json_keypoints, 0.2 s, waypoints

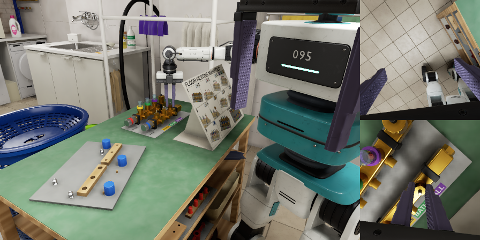R 106 -683 878, -1 0 -100, -83 56 1, 20. L 474 183 1207, 0 0 -100, 0 -100 0, 128. Base. Camera 737 354 1328, -51 -76 -41, -83 55 1
{"right": {"points": [107.0, -683.5, 998.0, 122.9, -694.3, 877.8, 89.7, -672.1, 878.1]}, "left": {"points": [473.5, 182.8, 1327.2, 473.6, 108.8, 1207.2, 473.6, 256.8, 1207.1]}, "base": [0.0, 0.0, 0.000]}

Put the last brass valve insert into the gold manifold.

{"right": {"points": [107.1, -683.6, 997.0, 129.1, -698.5, 876.8, 83.5, -668.0, 877.2]}, "left": {"points": [473.6, 182.6, 1327.2, 473.8, 108.6, 1207.2, 473.8, 256.6, 1207.2]}, "base": [0.0, 0.1, 0.000]}
